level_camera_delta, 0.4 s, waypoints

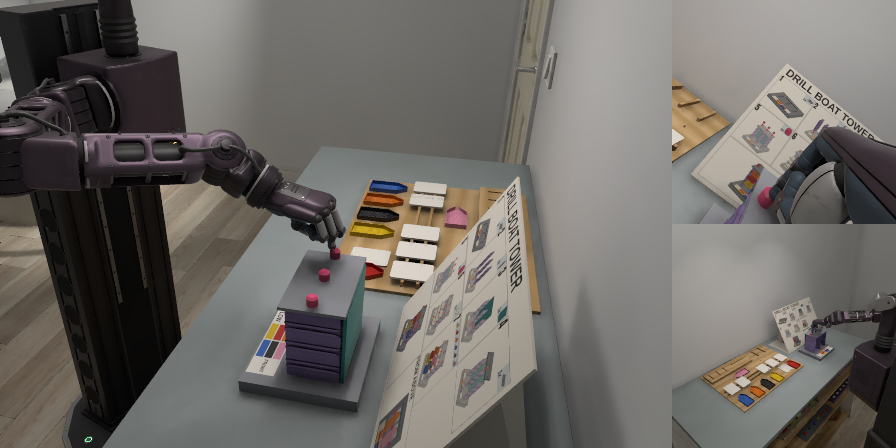R -4 430 746, 35 94 1, 91 -34 -23, 0, tips 18 37 68, 14 40 105, 5 37 62, -9 34 55, -18 33 50. Base. Camera 1419, 1 47 88, 100 -1 0

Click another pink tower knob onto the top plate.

R493489460500500501500t500500500i500501500m499500502r500500500l500500500 B500500500
